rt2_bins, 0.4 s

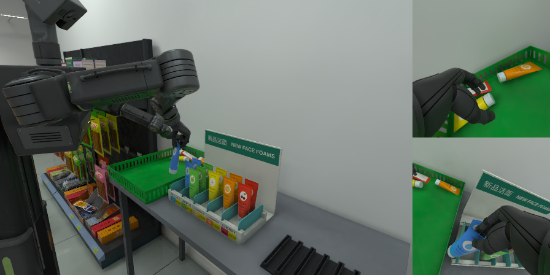R 444 71 241, -17 18 -97, 98 7 -16, 4, tips 12 29 104, 20 45 106, 5 45 105, -9 35 47, -18 35 43. L 524 403 102, 22 -22 -95, -86 -51 -8, 43, tips 12 -11 105, 20 -67 105, 5 -67 106, -8 -33 55, -18 -33 49. Base. Camera 253 -796 535, 32 90 -28, 94 -33 1

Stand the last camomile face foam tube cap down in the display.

0 117 107 131 110 101 175 255 128 128 128 128 128 128 128 128 128 128 128 128 128 128 128 142 155 119 141 148 119 119 128 128 128 128 128 128 128 128 128 128 128 128 128 128 128 128 128 128
